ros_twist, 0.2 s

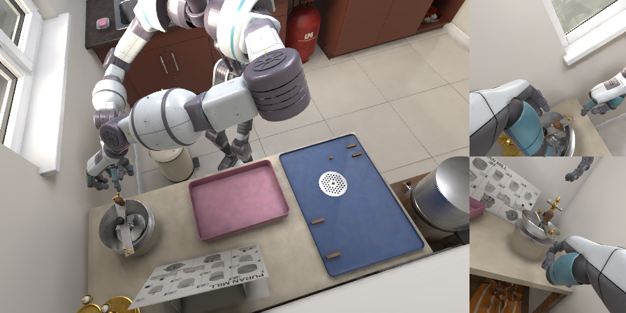R 656 -119 103, 22 14 -97, 83 50 26, 0, tips 45 96 117, 40 136 149, 8 50 80. L 691 56 336, 1 0 -100, -82 57 -1, 70, tips 22 -13 153, 30 -103 155, 5 -103 154. Base. Camera 752 675 1113, -37 -35 -86, -56 83 -9

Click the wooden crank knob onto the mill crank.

right_twist: {linear: {x: 0.000, y: 0.000, z: 0.000}, angular: {x: 0.00, y: 0.00, z: 0.00}}
right_gripper: {position: 0.000}
right_thumb: {thumb_x: 0.000, thumb_y: 0.000, thumb_z: 0.000}
right_index: {index_x: 0.000, index_y: 0.000, index_z: 0.000}
right_middle: {middle_x: 0.000, middle_y: 0.000, middle_z: 0.000}
left_twist: {linear: {x: -0.145, y: 0.035, z: 0.025}, angular: {x: 0.00, y: 0.00, z: 0.00}}
left_gripper: {position: 0.070}
left_thumb: {thumb_x: 0.000, thumb_y: 0.000, thumb_z: 0.000}
left_index: {index_x: 0.000, index_y: 0.000, index_z: 0.000}
left_middle: {middle_x: 0.000, middle_y: 0.000, middle_z: 0.000}
cmd_vel: {linear: {x: 0.000, y: 0.000}, angular: {z: 0.00}}
